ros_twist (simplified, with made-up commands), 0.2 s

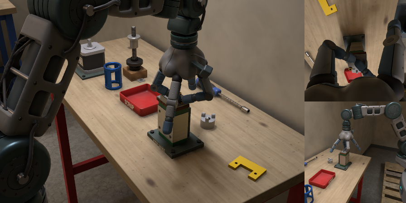R 600 -2 939, 0 0 -100, -64 77 0, 2, tips 0 -10 127, 112 0 148, 0 11 128, -109 0 150. Camera 147 -634 1396, 44 75 -50, 86 -51 -1

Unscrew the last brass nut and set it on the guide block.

twist: {linear: {x: 0.001, y: 0.000, z: 0.002}, angular: {x: 0.00, y: -0.02, z: -1.66}}
gripper: {position: 0.009}
thumb: {thumb_x: 0.000, thumb_y: -0.020, thumb_z: 0.003}
index: {index_x: 0.000, index_y: 0.000, index_z: 0.000}
middle: {middle_x: 0.000, middle_y: 0.023, middle_z: 0.005}
ring: {ring_x: -0.006, ring_y: 0.000, ring_z: -0.001}
